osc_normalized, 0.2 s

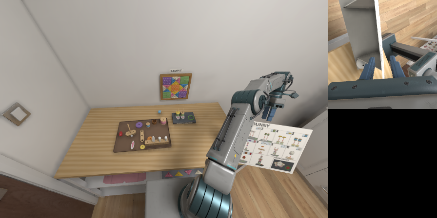R 411 -481 1054, -49 14 -86, -83 23 51, 34. Base. Camera 5 144 1561, 71 -5 -70, -7 -100 0

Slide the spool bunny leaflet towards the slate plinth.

[-0.025, 0.007, -0.068, 0.000, 0.000, 0.000, 0.38, 0.000, 0.000, 0.000]
